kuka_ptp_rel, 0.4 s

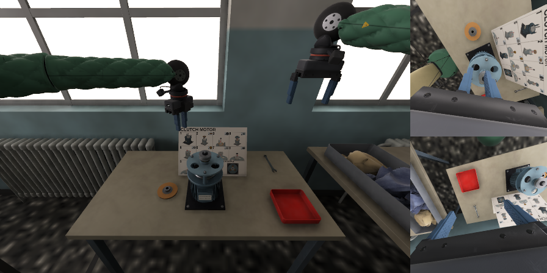R joints 133 60 -111 110 -65 99 -131, 663 -345 541, 0 0 -100, 0 100 0, 110. L joints 113 37 -103 106 108 -87 -61, 736 99 405, 0 0 -100, 79 -61 0, 26. Torso joints 676. Base. Head 0 30. Camera 154 -2 700, 86 0 -51, 0 -100 0

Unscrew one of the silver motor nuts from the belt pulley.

R: PTP_REL {A1 0.07, A2 -0.11, A3 0.05, A4 0.02, A5 0.08, A6 0.05, A7 0.13}
L: PTP_REL {A1 -5.34, A2 -7.16, A3 2.60, A4 -0.89, A5 -3.24, A6 1.47, A7 -33.45}
SET_base({forward 0.0, left 0.2, turn_left 0.05})
